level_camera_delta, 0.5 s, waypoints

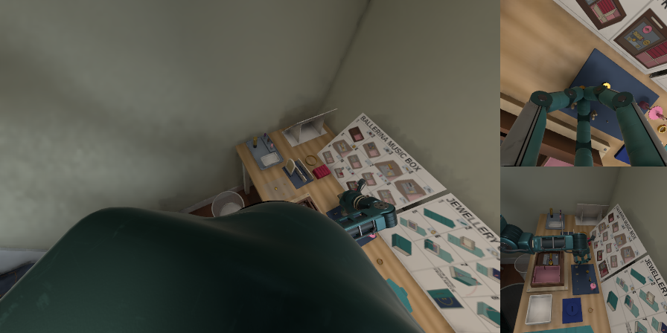R 437 761 209, 22 97 12, 49 -1 -87, 1, tips 0 -9 151, 7 4 151, -8 5 151. Base. Camera 1607, 0 88 48, 100 0 0

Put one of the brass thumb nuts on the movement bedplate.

R425469491523492461499t500511494i484491489m515491490 B500500500
